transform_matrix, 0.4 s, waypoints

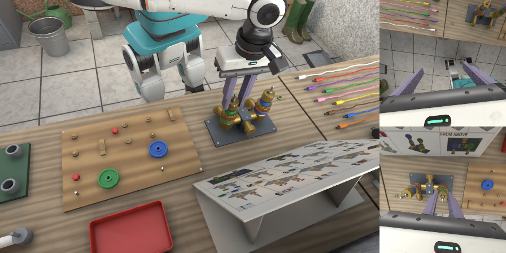R 536 -125 980, 0 0 -100, -37 -93 0, 31. L 341 228 1179, 0 0 -100, 0 -100 0, 128. Base. Camera 771 -459 1429, -43 36 -83, 57 82 6
right matrix: 0.928 -0.373 0.002 0.536 -0.373 -0.928 0.001 -0.125 0.002 -0.002 -1.000 0.980; gripper: 0.031
left matrix: 1.000 0.000 -0.001 0.341 0.000 -1.000 -0.001 0.228 -0.001 0.001 -1.000 1.179; gripper: 0.128
base: 0.000 0.000 0.000

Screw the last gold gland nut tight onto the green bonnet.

right matrix: 0.313 -0.950 0.002 0.535 -0.950 -0.313 -0.002 -0.125 0.002 -0.001 -1.000 0.980; gripper: 0.021
left matrix: 1.000 0.000 -0.001 0.342 0.000 -1.000 -0.001 0.228 -0.001 0.001 -1.000 1.179
